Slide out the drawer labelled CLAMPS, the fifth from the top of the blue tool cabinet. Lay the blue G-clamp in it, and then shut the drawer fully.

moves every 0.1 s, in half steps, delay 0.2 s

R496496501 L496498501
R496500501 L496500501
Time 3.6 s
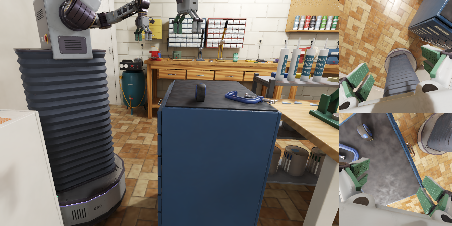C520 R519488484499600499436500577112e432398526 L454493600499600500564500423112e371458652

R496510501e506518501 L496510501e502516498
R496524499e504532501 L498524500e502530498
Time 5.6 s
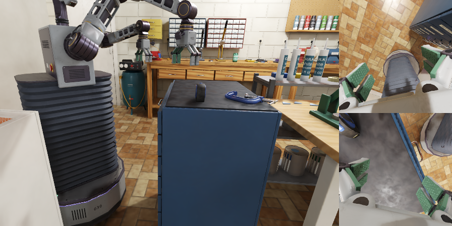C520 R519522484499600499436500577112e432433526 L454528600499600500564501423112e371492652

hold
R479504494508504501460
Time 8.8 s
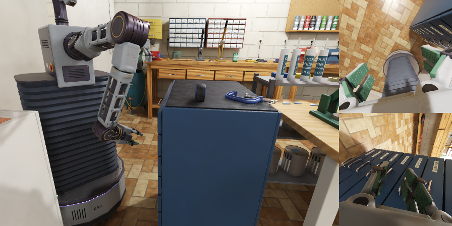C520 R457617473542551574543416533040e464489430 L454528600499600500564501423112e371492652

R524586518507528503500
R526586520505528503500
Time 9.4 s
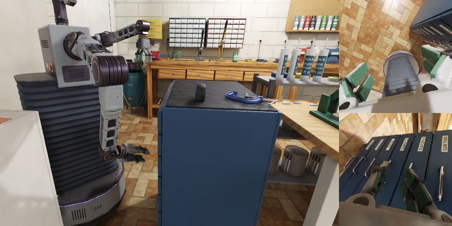C520 R466647480564547560553416508040e448522417 L454528600499600500564501423112e371492652

R527548513502522502500e463560507
R518528509500514502500
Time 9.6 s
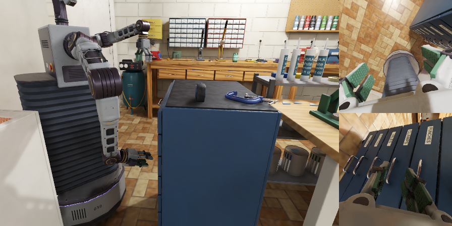C520 R471655482570546555554416500040e443533417 L454528600499600500564501423112e371492652

hold
hold
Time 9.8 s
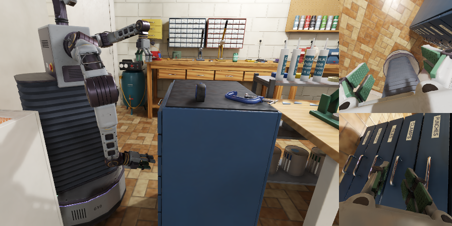C520 R474660483574545550554416495040e439540417 L454528600499600500564501423112e371492652

hold
hold
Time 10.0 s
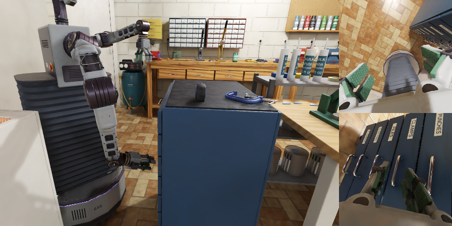C520 R474661484574546549555416495040e437542418 L454528600499600500564501423112e371492652

hold
R498494498
hold
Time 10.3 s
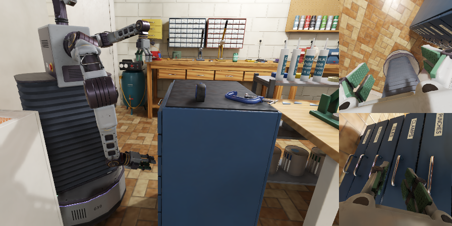C520 R474661484574546549555417495040e438541418 L454528600499600500564501423112e371492652

hold
R500498502
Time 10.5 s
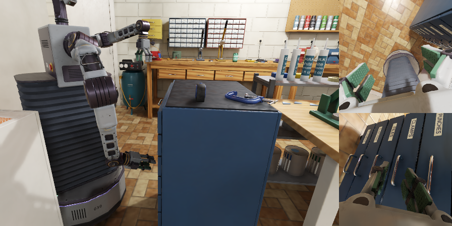C520 R474660483574546549555417495040e438541418 L454528600499600500564501423112e371492652

R514506510
R530514517502500498500
R537520522
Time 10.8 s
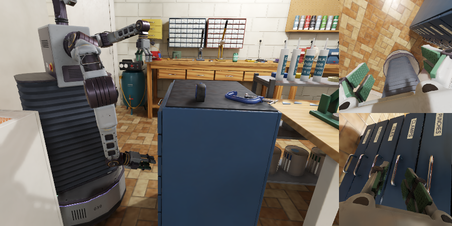C520 R474660483574546549555417495040e438541418 L454528600499600500564501423112e371492652

R534520520
R530514517500498500500
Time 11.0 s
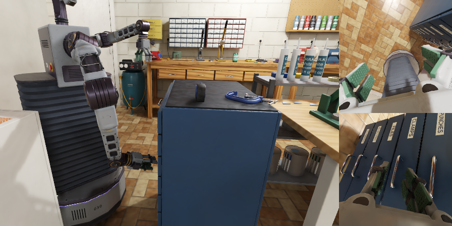C520 R477662485575545549554416495040e437544419 L454528600499600500564501423112e371492652

R523510514
R512506508
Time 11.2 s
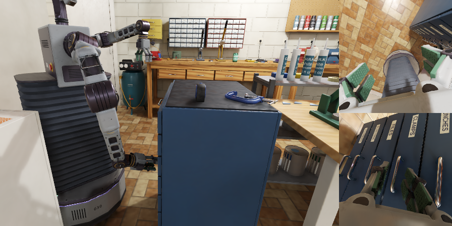C520 R481665488575545549554416495040e437547420 L454528600499600500564501423112e371492652

hold
hold
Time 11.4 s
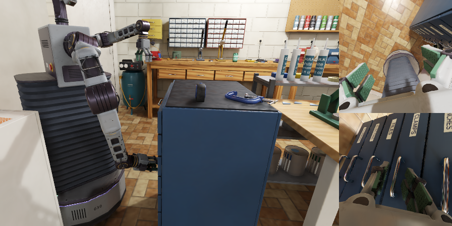C520 R484667489574545550554416495040e437548422 L454528600499600500564501423112e371492652

hold
R500496498500500500460
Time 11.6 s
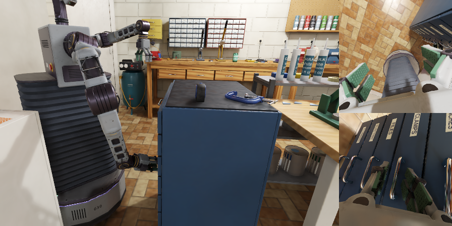C520 R485667490574545550554416495040e437549422 L454528600499600500564501423112e371492652

hold
hold
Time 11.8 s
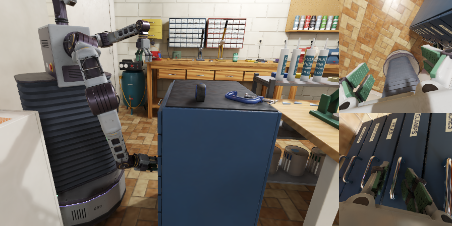C520 R485667490574545550554416495040e437549422 L454528600499600500564501423112e371492652

hold
hold
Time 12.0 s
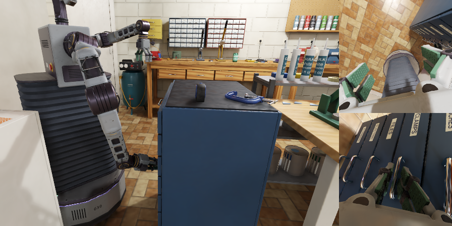C520 R485667489574545550554416495011e437549422 L454528600499600500564501423112e371492652

hold
R484500501
R462500503
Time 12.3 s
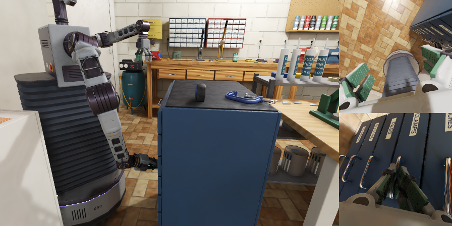C520 R485667489574545550554416495010e437548422 L454528600499600500564501423112e371492652

R432500506
R408500509
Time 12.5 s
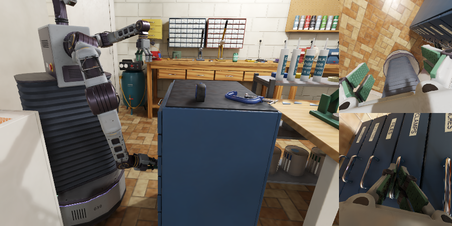C520 R484667489574544550554416495010e437549422 L454528600499600500564501423112e371492652

R396500509
R388500511
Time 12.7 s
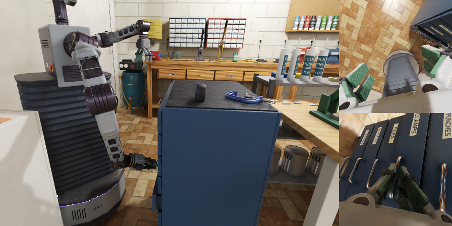C520 R476667490575544550553416495010e435549421 L454528600499600500564501423112e371492652

R386500511
R382500512
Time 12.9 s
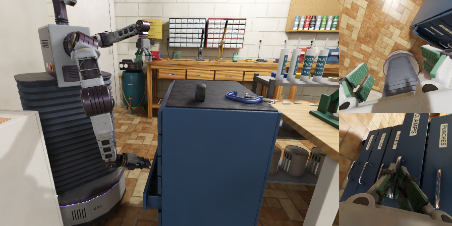C520 R466667491575544549553415495010e432550420 L454528600499600500564501423112e371492652

R384500511
R382500512
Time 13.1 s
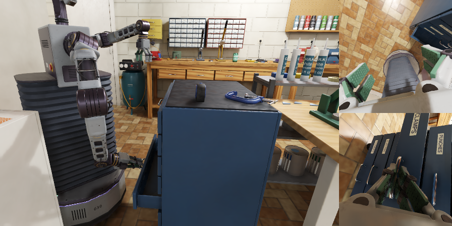C520 R454667492575544549553415495010e428552420 L454528600499600500564501423112e371492652

R388500511
R394500511
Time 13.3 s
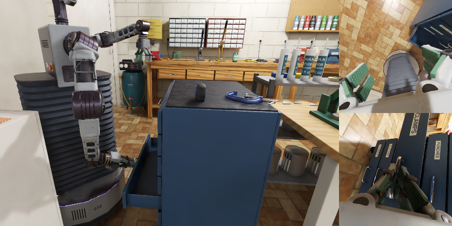C520 R442667493575544549553415495010e424554420 L454528600499600500564501423112e371492652

R408500511
R428500509
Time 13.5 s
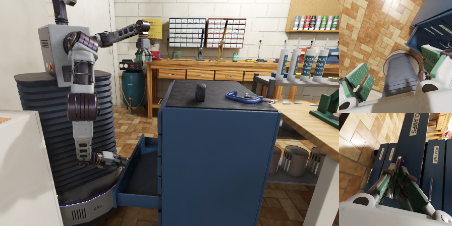C520 R431667494575544549553415495010e419557420 L454528600499600500564501423112e371492652

R450500507
R474500505
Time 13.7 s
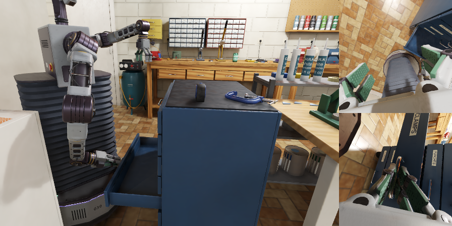C520 R422667495575544549553415495010e414559420 L454528600499600500564501423112e371492652

hold
hold
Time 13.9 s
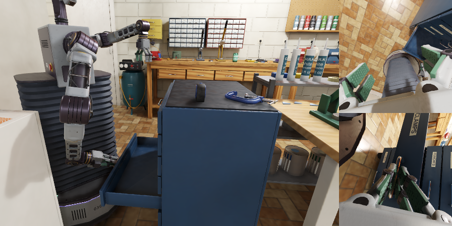C520 R419667495575544549553415495010e412560420 L454528600499600500564501423112e371492652

R498498500500500500500
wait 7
R498498500500500500540
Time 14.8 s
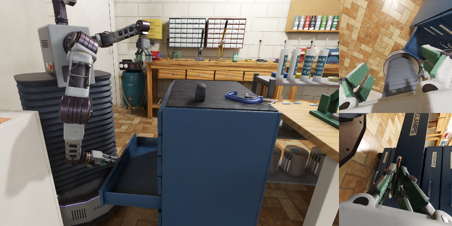C520 R418667495575544549553415495010e411560421 L454528600499600500564501423112e371492652

R498498500500500500540
R496498501500500502540
R496498501500498502540
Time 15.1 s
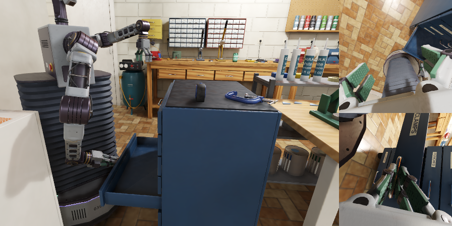C520 R418667495575544549553415495011e411560421 L454528600499600500564501423112e371492652

R496498501500498500540
R498498500500500500540
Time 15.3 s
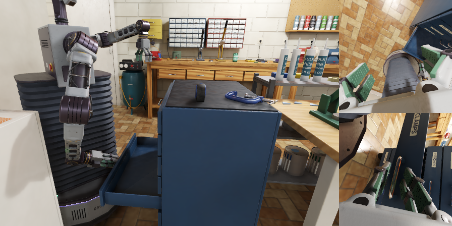C520 R418667495575545549554416495044e411560421 L454528600499600500564501423112e371492652

R500498500500500500528
hold
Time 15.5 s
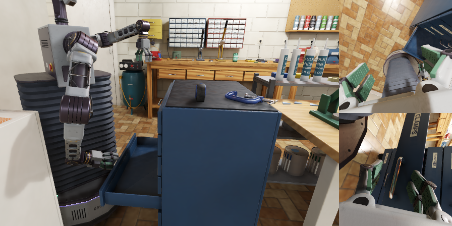C520 R418667495574545550554416495076e411560420 L454528600499600500564501423112e371492652

hold
R488486490
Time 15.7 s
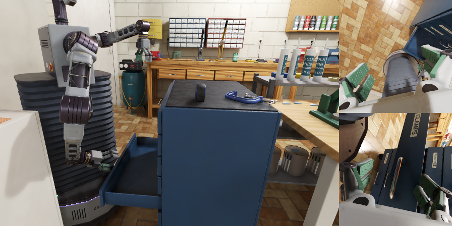C520 R418667495574545550554416495104e411560420 L454528600499600500564501423112e371492652

R471470475
R466456468498494500500
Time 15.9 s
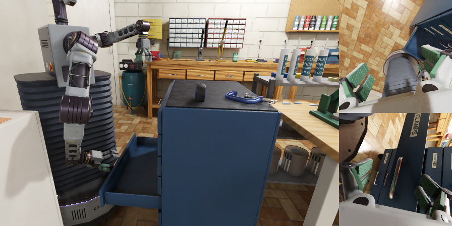C520 R418667495574545550554416495104e411560420 L454528600499600500564501423112e371492652

R476448468494482501500
R497444470490472502500
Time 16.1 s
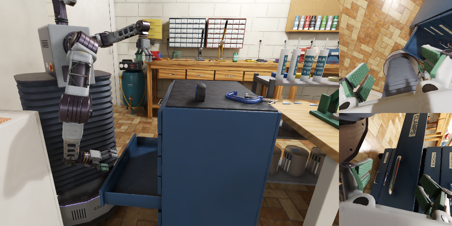C520 R415664493574545550554416496104e412558419 L454528600499600500564501423112e371492652

R509442474488466502500
R516442477488464502500
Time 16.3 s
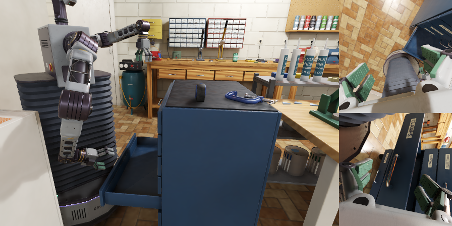C520 R412658489571547553555416501104e415553415 L454528600499600500564501423112e371492652

R520440476488464502500
R522440478488466502500
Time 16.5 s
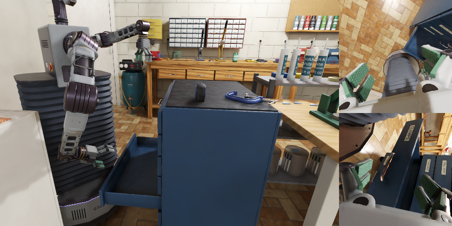C520 R413652486563550559555417512104e424544413 L454528600499600500564501423112e371492652

R523440480488468500500
R522440478490468500500
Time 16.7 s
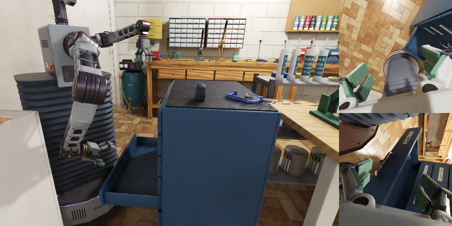C520 R416646483554554565554419523104e433534412 L454528600499600500564501423112e371492652

R522440478490466500500
R522440478490466500500
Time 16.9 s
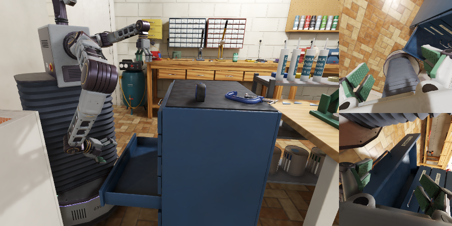C520 R418640481545558568551421533104e442525413 L454528600499600500564501423112e371492652

R522440478490468500500
R522438476490468500500
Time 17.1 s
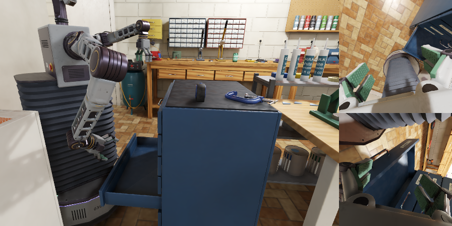C520 R421633479536561571547423543104e450514416 L454528600499600500564501423112e371492652

R522438476489468498500
R524438477489466498500
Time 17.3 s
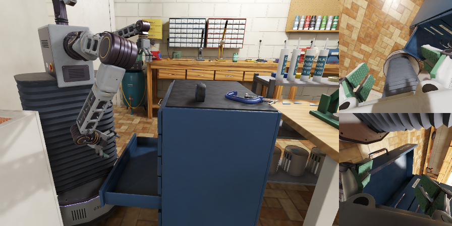C520 R423627476527564572541425552104e457504421 L454528600499600500564501423112e371492652

R524440477490466500500e533408567
R526438477490468500500e526410573
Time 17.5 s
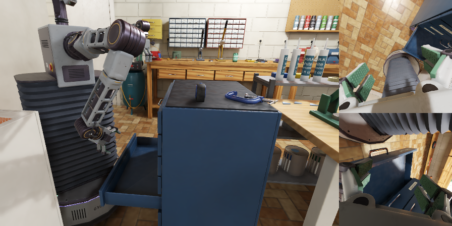C520 R426620473518568572534427560104e463493428 L454528600499600500564501423112e371492652

R527438479491468498500
R527438479489466498500
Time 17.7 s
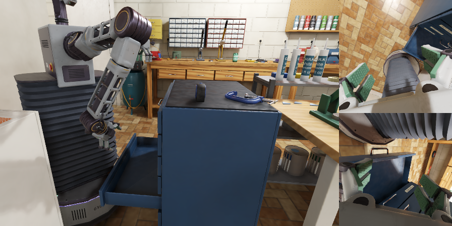C520 R428614471509571570526430567104e467483435 L454528600499600500564501423112e371492652

R529436478489466498500
R531436480489468498500
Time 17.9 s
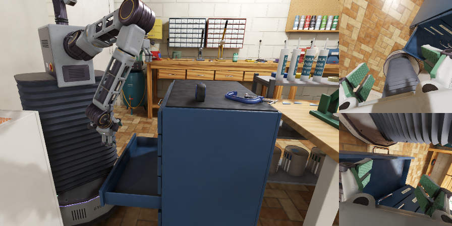C520 R431607468501573568517433572104e469474444 L454528600499600500564501423112e371492652

R533436480489468498500
R533432480489466498500
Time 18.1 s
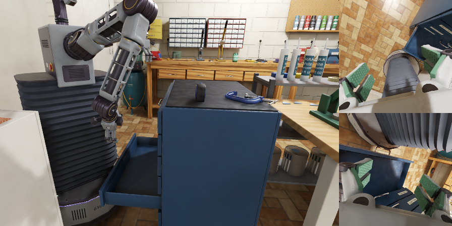C520 R435600466493576564507436577104e471465455 L454528600499600500564501423112e371492652

R535430479489466498500
R539428479489466498500
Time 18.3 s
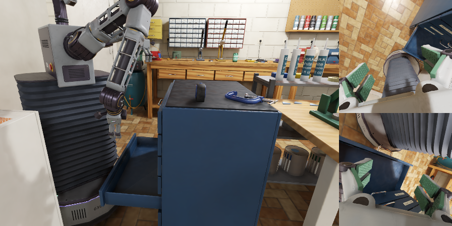C520 R438593464486579559497440580104e471457466 L454528600499600500564501423112e371492652

R541426480489464498500
R543424482487464498500
